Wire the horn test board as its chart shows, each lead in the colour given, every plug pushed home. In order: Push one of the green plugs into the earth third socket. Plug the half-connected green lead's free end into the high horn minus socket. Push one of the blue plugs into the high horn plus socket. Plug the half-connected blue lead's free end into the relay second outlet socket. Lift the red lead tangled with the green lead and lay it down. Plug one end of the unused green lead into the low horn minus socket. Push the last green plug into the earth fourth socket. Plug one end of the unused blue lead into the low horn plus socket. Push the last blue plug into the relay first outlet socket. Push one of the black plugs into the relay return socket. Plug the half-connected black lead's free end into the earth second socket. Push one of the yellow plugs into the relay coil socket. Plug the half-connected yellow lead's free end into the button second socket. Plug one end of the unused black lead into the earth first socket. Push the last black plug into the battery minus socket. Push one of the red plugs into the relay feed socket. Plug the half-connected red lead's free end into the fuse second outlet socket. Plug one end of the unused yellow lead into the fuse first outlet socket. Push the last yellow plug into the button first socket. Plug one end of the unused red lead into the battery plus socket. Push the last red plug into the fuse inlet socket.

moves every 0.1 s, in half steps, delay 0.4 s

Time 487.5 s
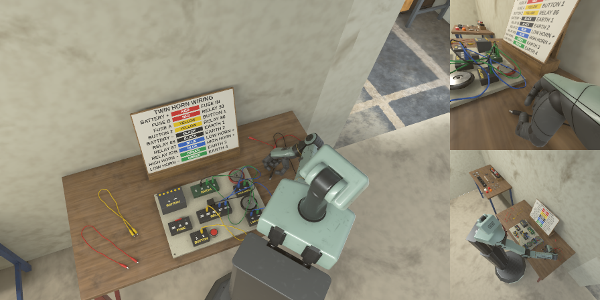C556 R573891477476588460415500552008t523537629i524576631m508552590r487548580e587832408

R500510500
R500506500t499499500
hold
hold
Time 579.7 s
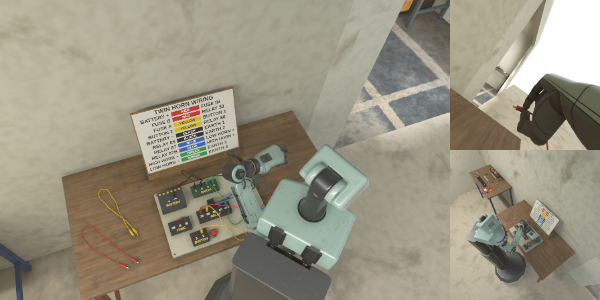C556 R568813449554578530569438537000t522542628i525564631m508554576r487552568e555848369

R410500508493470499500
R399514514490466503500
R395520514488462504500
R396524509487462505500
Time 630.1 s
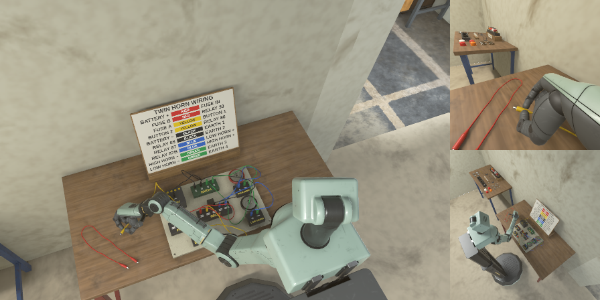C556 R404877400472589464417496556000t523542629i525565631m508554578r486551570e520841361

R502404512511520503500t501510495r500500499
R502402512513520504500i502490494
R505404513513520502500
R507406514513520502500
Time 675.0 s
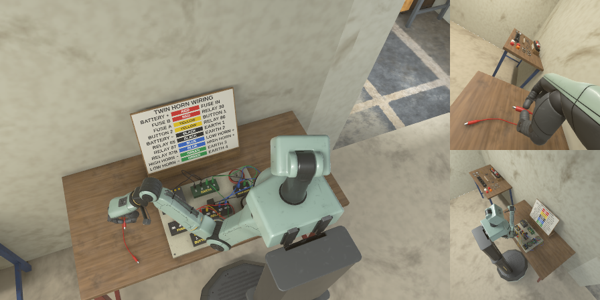C556 R415843398495600504400495506000t523542629i525565631m508554576r486551568e510843377

R555520559528548485500
R558532551527548483500
R561542547527548482500
R559548544525548478500
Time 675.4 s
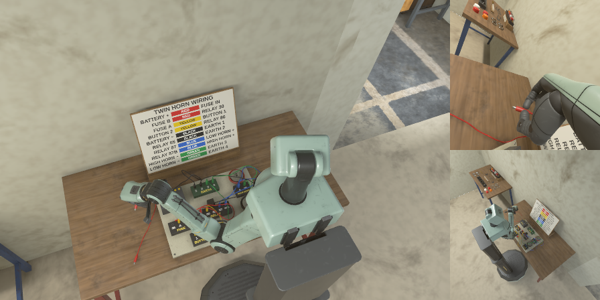C556 R427841416504597523409494541000t523542629i525565631m508554576r486551568e514844375

R558548542522548477500
R554546539520544478500
R546546532517536480500
R533544524511526483500
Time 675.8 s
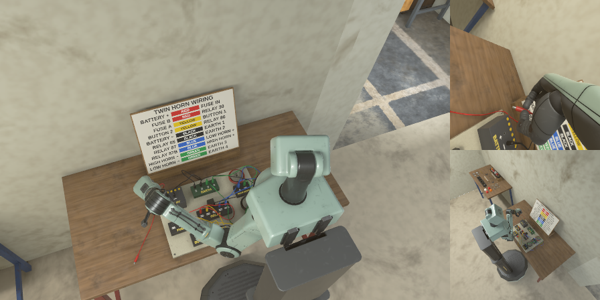C556 R441848427526590535429493570000t523542629i525565631m508554576r486551568e518846372

R519540515505516488500
R508536507502508495500
R503532501t500507497i501493496
R502526499t500504498i501495498
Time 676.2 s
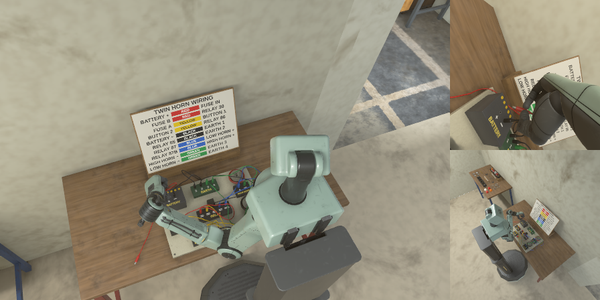C556 R451857434547581535450492586000t523542629i525565631m508554576r486551568e519846371

R500518500
R500510500
Rt500505498
R500500500
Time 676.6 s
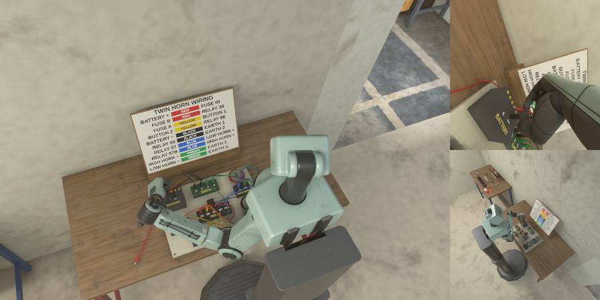C556 R453864435550580534453493588000t523542629i525565631m508554576r486551568e520847371

hold
hold
R502504504
R505510506499500503500
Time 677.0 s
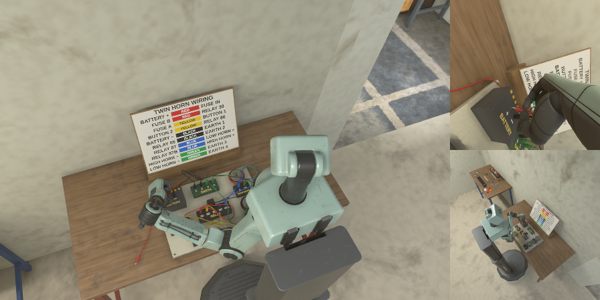C556 R453866435550580534453492588000t522542629i525565631m508554576r486551568e521847371

R505512506
R505508506
R503506505
R503506505
R502506504
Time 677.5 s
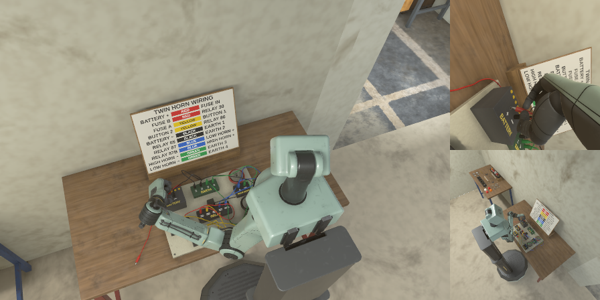C556 R453867436549580533453492588000t522542629i525565631m508554576r486551568e522847371

R502504504
hold
R500500500
R496500497503500494500
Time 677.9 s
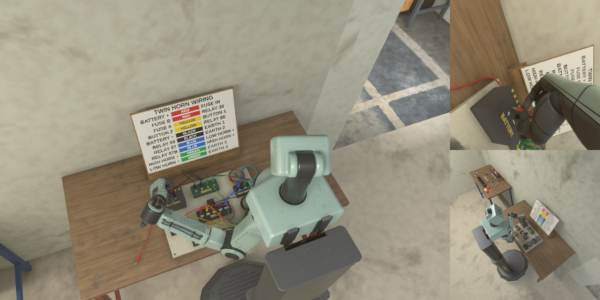C556 R454868437549580533453492588000t522542629i525565631m508554576r486551568e523847371

R492500493506500486500
R489500492509502482500
R487500493509502482500
R487500493509500482500t501506497i501495496
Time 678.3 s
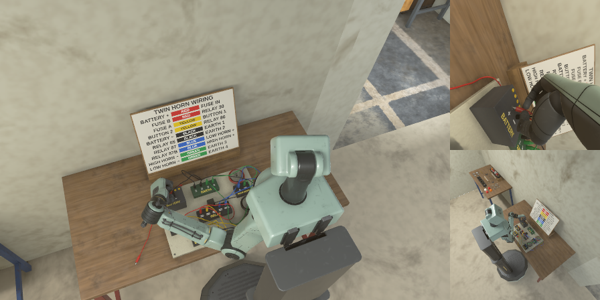C556 R454869437550580534453492588000t522542629i525565631m508554576r486551568e522847371

R489500492510500484500t501507497i501494496
R490502494510502484500t502508496i502493495
R490504494508502485500t502509496i502491495
R493502495504500491500
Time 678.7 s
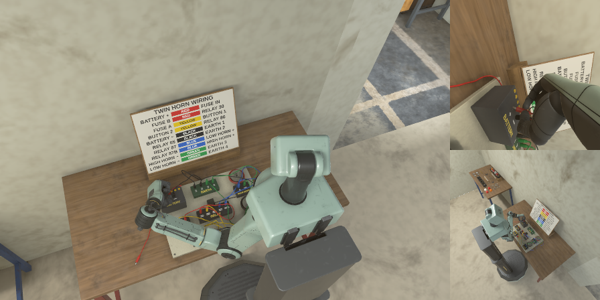C556 R452868436560571538453493588000t522542629i525565631m508554576r486551568e516846371

R497502499t502510495i501490494
hold
Ri502490494
Rt504512494i503488492
